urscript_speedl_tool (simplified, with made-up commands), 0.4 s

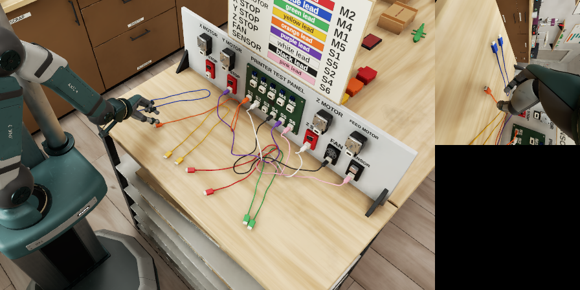R -212 953 874, 70 71 7, -11 0 99, 13, tips 15 27 124, 15 67 125, 6 44 74. Base. Camera 1009, -1 78 62, 100 1 0

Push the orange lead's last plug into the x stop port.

speedl(in_tool([0.010, 0.003, 0.012, -0.02, -0.02, 0.00]), a=5)
rq_move(219)
set_thumb([0.000, 0.000, 0.000])
set_index([0.000, 0.000, 0.000])
set_middle([0.000, 0.000, 0.000])
set_base([0.000, 0.000, 0.000])
